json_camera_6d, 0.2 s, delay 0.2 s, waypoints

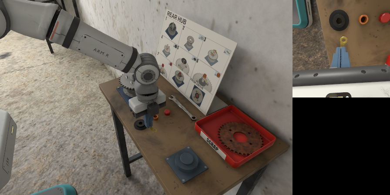R 8 90 721, 4 76 65, 87 -34 35, 0. Base. Camera 605, -4 -76 -65
{"arm": {"position": [0.008, 0.090, 0.721], "rotation": [-0.491, -0.549, 0.676, 0.870, -0.345, 0.352], "gripper": 0.000}, "base": [0.000, 0.000, 0.000]}

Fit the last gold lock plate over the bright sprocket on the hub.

{"arm": {"position": [-0.006, 0.040, 0.726], "rotation": [-0.483, -0.556, 0.676, 0.875, -0.341, 0.344], "gripper": 0.000}, "base": [0.000, 0.000, 0.000]}
